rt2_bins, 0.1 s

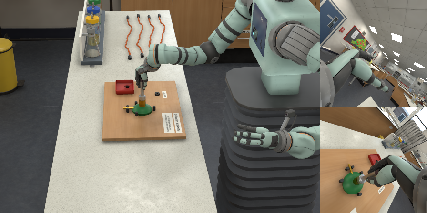R 468 -188 132, 0 1 -100, 48 -88 -1, 6, tips 13 29 104, 21 48 105, 5 47 106. L 234 487 347, 92 -36 11, -32 -90 -30, 81, tips 13 10 103, 18 -89 104, 3 -89 105. Base. Camera 555 1698 1145, -7 -86 -51, -100 8 1

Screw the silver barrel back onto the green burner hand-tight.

0 128 128 128 128 128 128 228 128 128 128 128 129 128 128 129 128 128 128 128 128 128 128 0 128 128 128 128 128 128 128 128 128 128 128 128
